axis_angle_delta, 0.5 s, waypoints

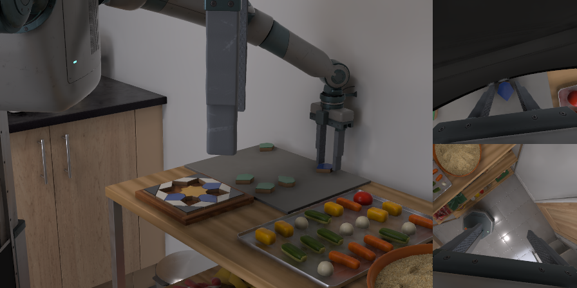R 404 -446 1332, 0 0 -100, 0 -100 0, 128. L 611 666 891, 1 0 -100, 61 -79 0, 56. Base. Camera 445 -994 1487, -9 94 -32, 100 10 1

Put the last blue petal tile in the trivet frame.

right position: 0.0 0.0 0.0; rotation: 0.99 0.02 -0.12 0.1
left position: 0.0 0.0 -0.2; rotation: -0.34 0.94 0.00 0.6; gripper: 4.3
base: 0.0 0.0 0.0
